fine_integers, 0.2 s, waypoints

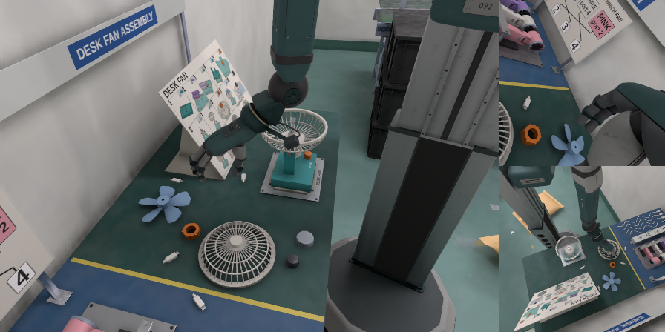R 414 -403 161, 4 -24 -97, 75 -63 18, 60, tips 15 9 124, 21 84 126, 4 85 125. Base. Camera 819 -56 608, -65 -43 -63, -52 85 -4
41367,-40276,16110,26404,12122,-946,6013,1511,945,12440,2120,8438,12551,404,8477,12532,0,0,0

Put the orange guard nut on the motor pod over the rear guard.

46564,-43884,9196,26946,12742,-1283,6061,1517,884,12439,2116,8458,12552,401,8530,12536,-1,0,2
